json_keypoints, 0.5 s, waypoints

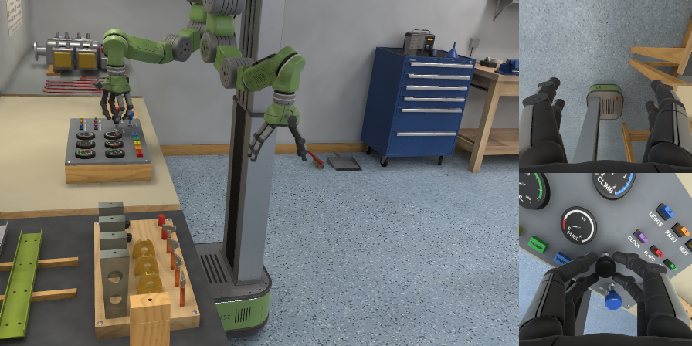R 417 96 119, 0 0 -100, 65 -76 0, 21, tips 18 -18 147, 18 18 146, -18 18 147, -18 -19 147. L 4 633 168, 0 0 -100, 100 -3 0, 126, tips 18 74 147, 18 -74 147, -18 -74 147, -18 74 147. Base. Camera 486 1888 647, -30 -88 -37, -95 29 9
{"right": {"points": [416.3, 95.8, 239.1, 403.5, 111.1, 119.1, 429.8, 80.2, 119.2], "thumb": [18.3, -18.1, 146.8], "index": [18.4, 18.5, 146.3], "middle": [-18.4, 18.2, 146.7], "ring": [-18.4, -18.6, 146.5]}, "left": {"points": [3.8, 632.9, 288.2, 77.1, 631.1, 168.4, -68.9, 634.8, 168.1], "thumb": [18.4, 74.0, 146.6], "index": [18.4, -74.1, 146.5], "middle": [-18.4, -74.1, 146.5], "ring": [-18.4, 74.1, 146.5]}, "base": [0.0, 0.0, 0.000]}

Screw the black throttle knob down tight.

{"right": {"points": [417.1, 95.7, 239.9, 406.3, 107.1, 119.9, 427.8, 83.8, 120.0], "thumb": [18.3, -13.1, 146.8], "index": [18.4, 14.4, 146.3], "middle": [-18.4, 13.2, 146.7], "ring": [-18.4, -13.6, 146.5]}, "left": {"points": [3.7, 631.9, 288.5, 77.0, 630.7, 168.7, -69.0, 634.4, 168.3]}, "base": [0.7, 0.1, 0.000]}
